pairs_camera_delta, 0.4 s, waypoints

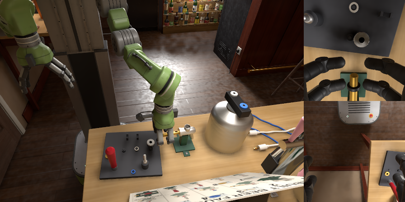R -354 -56 643, 0 74 67, 98 -13 15, 126, tips 18 -74 147, 18 74 147, -18 74 147, -18 -74 147. L 38 134 705, 0 74 67, -18 -66 73, 26, tips 18 21 131, 18 -21 131, -18 -20 130, -18 21 131. Base. Camera 644, 0 -74 -67

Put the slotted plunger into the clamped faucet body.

R: position x=+0 y=+0 z=+0 | L: position x=+0 y=+0 z=+0 grip=-11 thumb thumb_x=+0 thumb_y=-6 thumb_z=+0 index index_x=+0 index_y=+5 index_z=+0 middle middle_x=+0 middle_y=+5 middle_z=+0 ring ring_x=+0 ring_y=-5 ring_z=+0 | base forward=+0 left=+0 turn_left=+0.0
